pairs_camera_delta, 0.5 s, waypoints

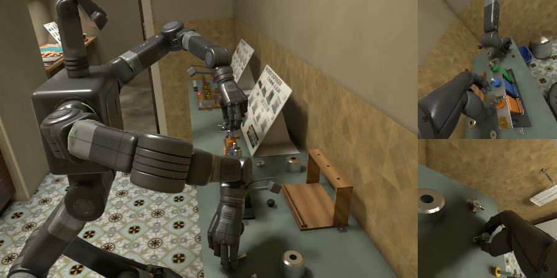R 60 297 830, 6 90 43, -32 43 -85, 19, tips 15 30 125, 24 64 126, 6 64 126, -10 40 66, -21 39 59. L 69 -47 1077, 7 90 43, -37 -37 85, 36, tips 15 -21 124, 24 -72 126, 7 -73 125, -10 -40 66, -22 -39 59. Base. Camera 1470, -7 -90 -43

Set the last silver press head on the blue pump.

R: position x=+0 y=+2 z=+1 rotation rx=+0.0 ry=+0.2 rz=-0.5 grip=-18 thumb thumb_x=+2 thumb_y=+19 thumb_z=-6 index index_x=-2 index_y=-11 index_z=-3 middle middle_x=-1 middle_y=-8 middle_z=-4 ring ring_x=+0 ring_y=+0 ring_z=-3 little little_x=+0 little_y=+0 little_z=-3 | L: position x=-2 y=-20 z=-10 thumb thumb_x=+0 thumb_y=+0 thumb_z=+0 index index_x=+0 index_y=+0 index_z=+0 middle middle_x=+0 middle_y=+0 middle_z=+0 little little_x=+0 little_y=+0 little_z=+0 | base forward=+0 left=+0 turn_left=+0.0
